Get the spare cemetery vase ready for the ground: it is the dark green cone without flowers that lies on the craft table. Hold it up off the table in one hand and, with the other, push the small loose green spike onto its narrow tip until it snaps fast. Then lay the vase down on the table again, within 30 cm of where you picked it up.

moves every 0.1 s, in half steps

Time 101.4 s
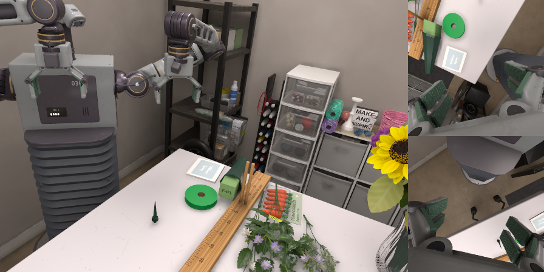C526 R406572446500600500597500526112e307533434 L488577469500600499404499473112e513546563

R498498502500500500488 L498496502500500500492
R509504497496498497500 L508502501500504500500
R526516489491498496476 L524512502500508500485
R551532477483496493500 L546524504500514500500e511526508
R573546467475494489486 L568532506500520500490e496508522
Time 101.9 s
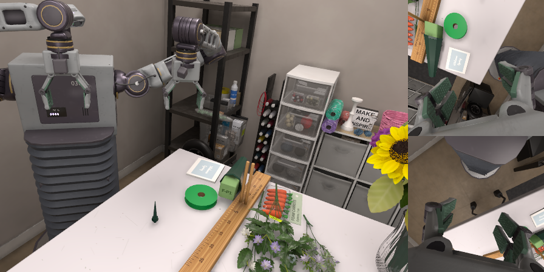C526 R414577442503600491596499528086e312533433 L496581470499600499402499481094e515551564

R584552464470492488500 L578536506500522500500e494506523
R586554463468492486484 L580538506500522498490e505524515
R586554461468492486500 L580540506500524498500e502514513
R584552460470492486484 L578538506500524498491e494498513
R584552460470490486500 L580536506498524498500e499506508
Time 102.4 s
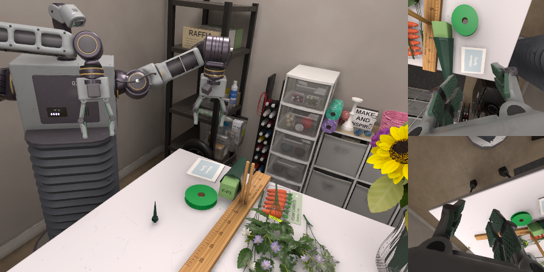C526 R438592431515592465593499536052e328534434 L518592470499600500400499502071e514553569

R586552461468490484489 L580538506498524498494e508520501
R586552461468492484500 L580538504500524498500e511520496
R586552461468492484500 L580538504500524498500
R586554461470492486500 L579538504500524498500
R586552461470492486500 L579538504498524498500
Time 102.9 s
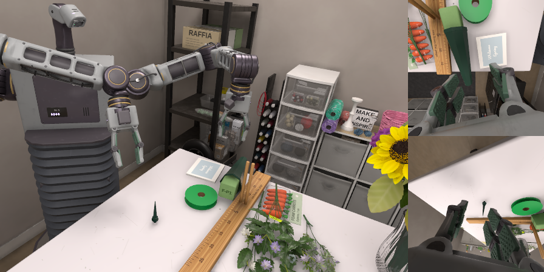C526 R461607420528577443590499543045e346537436 L540604471499600500403499525066e516559569

R575544467472492487500 L568534504498520498500
R555532475477492490500 L552524505501514496500
R529516485487496494500 L528510503501510496500
R509504496495498495500 L508500501
R498498500 L498496502
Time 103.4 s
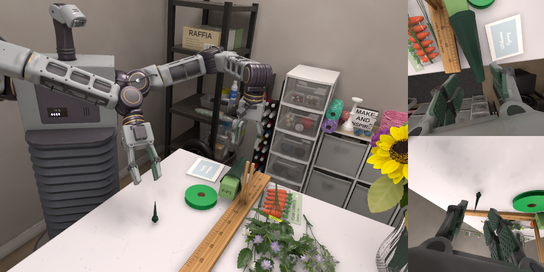C526 R472614416535567435588500547045e357542439 L550609472500600500406500535066e518562567

R496496501
hold
hold
hold
R496494501 L495494503
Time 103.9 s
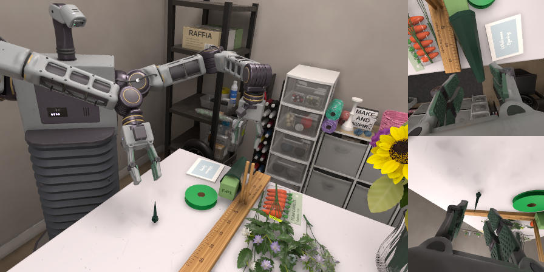C526 R472614415535567435588500547045e357542439 L550609472500600500406500535066e518562567

hold
hold
hold
L498496502
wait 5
R506512489 L495520503
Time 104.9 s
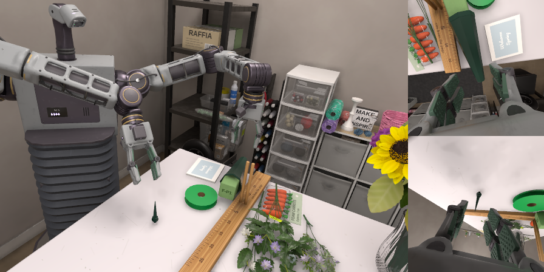C526 R472614415535567435588500547045e357542439 L550609472500600500406500535066e518561568

R515528474500500500493 L495546503
R522546459 L497574504
R525552450500500500484 L495592503500502500500
R525548454 L495590503
R519538463498500500496 L495576505
